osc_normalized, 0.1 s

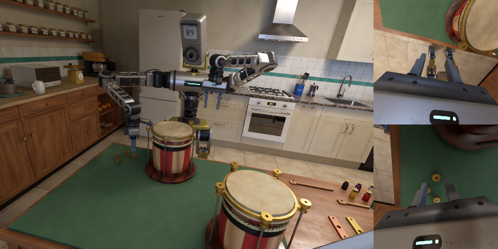R 382 -298 72, 0 0 -100, 95 30 0, 42. L 374 80 322, 0 0 -100, -21 -98 0, 48. Base. Camera 1296 -74 572, -93 4 -36, 1 100 8

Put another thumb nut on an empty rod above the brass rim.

[0.000, 0.000, 0.000, 0.000, 0.000, 0.000, 0.23, 0.002, -0.041, -0.006, 0.000, 0.001, 0.084, 0.22, 0.000, 0.000, 0.000]
